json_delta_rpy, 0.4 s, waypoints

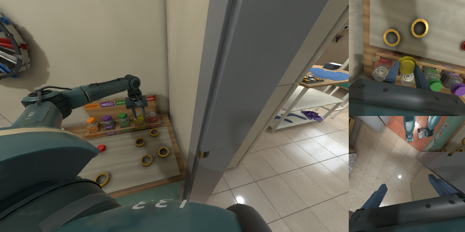R 349 -229 1291, 0 0 -100, 0 100 0, 110. L 472 472 947, -1 0 -100, -68 73 1, 38. Base. Head 29 40. Camera 104 41 1392, 67 36 -64, 48 -88 0

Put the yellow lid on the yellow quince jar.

{"right": {"position": {"x": -0.1, "y": 0.0, "z": 0.1}}, "left": {"position": {"x": 28.8, "y": 50.9, "z": 0.8}, "rotation": {"roll": 0.4, "pitch": -0.2, "yaw": -0.1}, "grip": 0.01}}
